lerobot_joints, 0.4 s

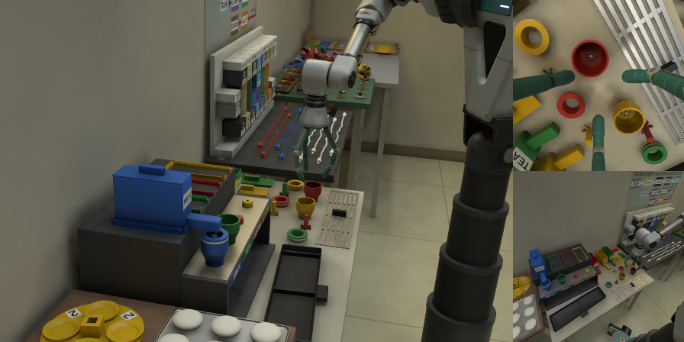R joints 61 93 -109 132 54 -55 -43, 274 -439 104, 0 0 -100, -5 100 0, 64, tips 0 -38 200, 33 19 199, -34 19 199. Torso joints 462. Base. Camera 765 1079 742, -20 -91 -37, -98 20 3
{"j1.pos": 60.8, "j2.pos": 93.3, "j3.pos": -109.3, "j4.pos": 131.8, "j5.pos": 53.7, "j6.pos": -55.0, "j7.pos": -42.6, "grip.pos": 37, "thumb_x.pos": 0.0, "thumb_y.pos": -38.4, "thumb_z.pos": 199.6, "index_x.pos": 33.3, "index_y.pos": 18.9, "index_z.pos": 199.0, "middle_x.pos": -33.6, "middle_y.pos": 19.3, "middle_z.pos": 199.5, "t1.pos": 462.0, "forward.pos": 0.0, "left.pos": 0.0, "turn_left.pos": 0.0}

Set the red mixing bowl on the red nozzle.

{"j1.pos": 57.8, "j2.pos": 94.4, "j3.pos": -111.4, "j4.pos": 128.0, "j5.pos": 51.7, "j6.pos": -49.0, "j7.pos": -44.2, "grip.pos": 37, "thumb_x.pos": 0.0, "thumb_y.pos": -38.1, "thumb_z.pos": 199.4, "index_x.pos": 33.7, "index_y.pos": 19.0, "index_z.pos": 199.0, "middle_x.pos": -33.7, "middle_y.pos": 19.3, "middle_z.pos": 199.4, "t1.pos": 462.0, "forward.pos": 0.0, "left.pos": 0.0, "turn_left.pos": 0.0}
